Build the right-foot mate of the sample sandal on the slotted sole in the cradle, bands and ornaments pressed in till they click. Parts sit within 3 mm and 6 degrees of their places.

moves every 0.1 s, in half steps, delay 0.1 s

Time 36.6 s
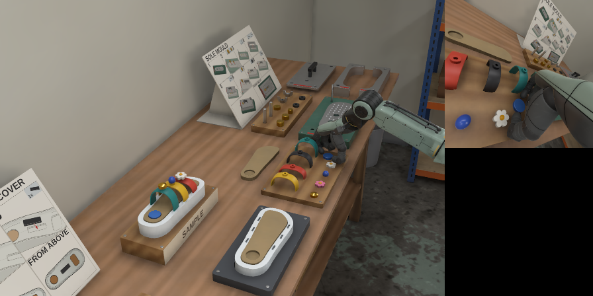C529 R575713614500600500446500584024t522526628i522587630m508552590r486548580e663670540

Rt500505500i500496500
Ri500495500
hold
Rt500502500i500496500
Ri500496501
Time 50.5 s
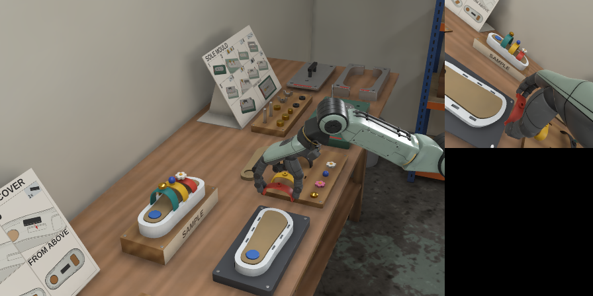C529 R527691533500600500410500543076t520510649i530605650m508605650r486551568e636666533

R480512426
R487518450
R491512474
R498504492
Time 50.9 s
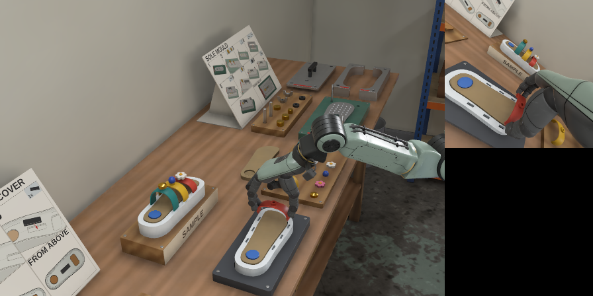C529 R524694520500600500410500543076t520510649i530605650m508605650r486551568e632664529

hold
hold
R502514500
R504526500500502502500
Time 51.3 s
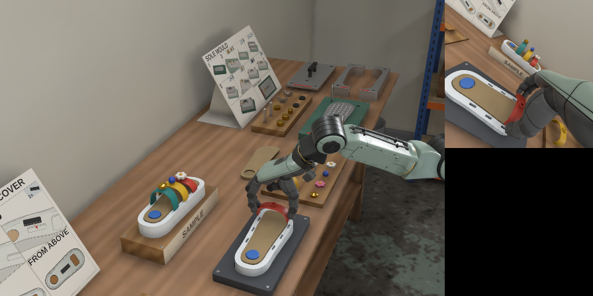C529 R524695520500600500410500543076t520510649i530605650m508605650r486551568e633665529

R504524500
R502514500
R500512500
R500512500
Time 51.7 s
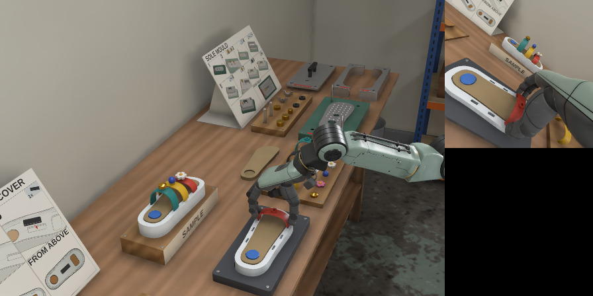C529 R524699520499600500410499543076t520510649i530605650m508605650r486551568e635665530

hold
R500502502
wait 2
R500508500
R500514500
